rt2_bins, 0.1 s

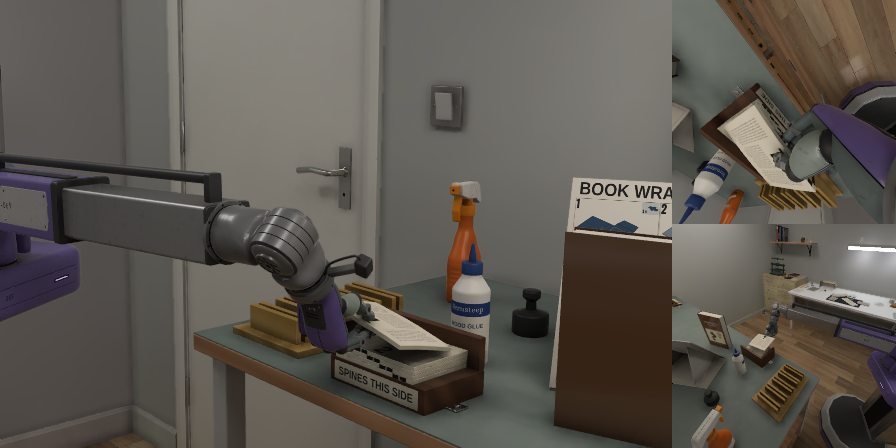R 836 -130 117, 25 95 -17, -9 -15 -98, 1, tips 15 41 121, 23 59 122, 6 55 123, -8 28 64, -17 31 57. Base. Camera 1195 -1304 487, -32 93 -19, 94 33 1

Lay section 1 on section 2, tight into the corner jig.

0 127 128 123 125 123 127 255 128 128 128 128 128 128 128 128 128 128 128 128 128 128 128 128 128 128
